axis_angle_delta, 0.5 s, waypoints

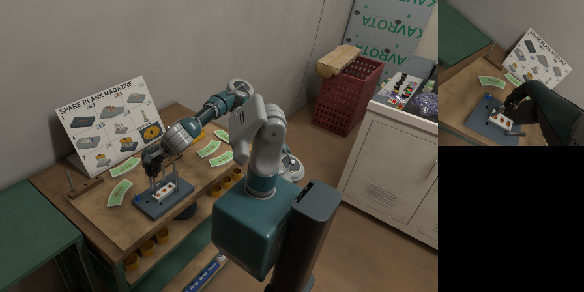R 443 15 177, 1 0 -100, 100 -2 1, 0, tips 15 41 125, 24 56 125, 6 56 125, -10 42 58, -22 42 52. Base. Camera -206 537 936, 47 -64 -61, -78 -62 5

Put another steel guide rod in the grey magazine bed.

position: -1.5 -0.6 -2.6; rotation: -0.36 0.93 -0.06 0.7; thumb: 0.1 0.7 -0.2; index: -0.1 -0.4 -0.2; middle: 0.0 -0.3 -0.2; ring: 0.0 -0.1 0.1; little: 0.0 0.0 0.0
base: 0.0 0.0 0.0
